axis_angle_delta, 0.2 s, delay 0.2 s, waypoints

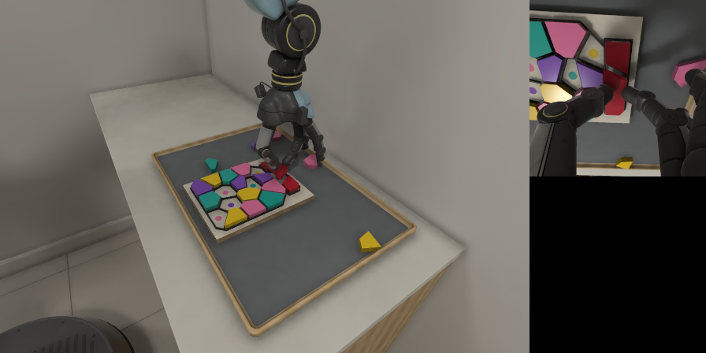R 793 10 75, 0 0 -100, 100 10 0, 10, tips 0 -18 176, 30 95 176, 0 15 179, -30 96 176. Camera 508 -448 444, 37 70 -62, 89 -45 2

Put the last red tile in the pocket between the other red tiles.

position: 0.1 0.0 -1.0; rotation: 0.33 0.05 0.94 0.5; gripper: 0.0; thumb: 0.0 1.1 -0.5; index: 0.0 0.0 0.0; middle: 0.0 -1.7 -0.8; ring: 0.0 -0.2 0.0
